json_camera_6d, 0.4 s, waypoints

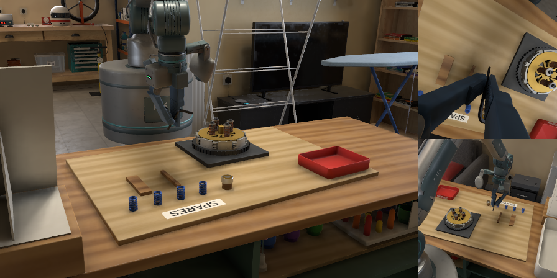R -87 -45 1023, -2 88 47, 81 -26 53, 4. Base. Camera 431, 1 -95 -32
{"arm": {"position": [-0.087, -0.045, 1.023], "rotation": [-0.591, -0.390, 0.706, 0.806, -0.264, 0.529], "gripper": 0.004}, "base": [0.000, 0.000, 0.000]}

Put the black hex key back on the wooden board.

{"arm": {"position": [-0.117, -0.012, 0.990], "rotation": [0.011, -0.702, 0.712, 0.991, -0.087, -0.102], "gripper": 0.000}, "base": [0.000, 0.000, 0.000]}
